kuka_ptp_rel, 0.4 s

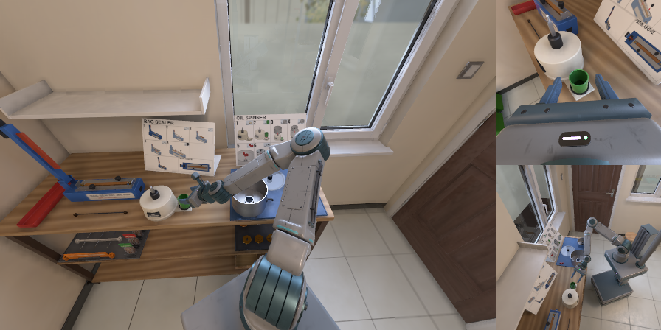R joints 57 68 63 132 8 -30 102, 577 76 930, 70 46 -54, 55 -83 1, 66. Torso joints 569. Base. Head -31 43. Camera -4 107 1587, 63 -38 -68, -51 -86 0

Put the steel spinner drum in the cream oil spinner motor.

PTP_REL {A1 9.67, A2 -4.95, A3 1.49, A4 4.36, A5 -0.36, A6 1.79, A7 2.83}
GRIP(54.8)
SET_torso({t1 1.3})
